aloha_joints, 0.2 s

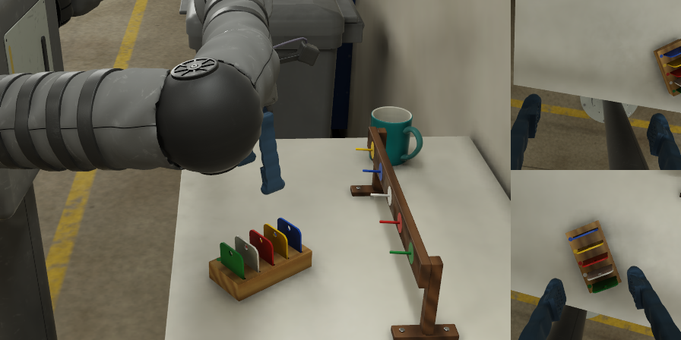R joints 101 25 -89 119 -119 104 -146, 413 -13 1041, 12 8 -99, 48 -88 -1, 74. L joints 96 53 -63 129 -124 146 -153, 352 221 1144, 0 0 -100, 8 -100 0, 124. Camera 444 -989 1566, -3 88 -48, 100 4 0
[1.683, 0.925, -1.097, 2.248, -2.170, 2.555, -2.663, 1.00, 1.760, 0.433, -1.552, 2.083, -2.071, 1.818, -2.555, 0.60]

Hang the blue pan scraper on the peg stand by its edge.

[1.682, 0.925, -1.095, 2.248, -2.169, 2.555, -2.663, 1.00, 1.652, 0.399, -1.622, 2.035, -2.191, 1.672, -2.652, 0.60]
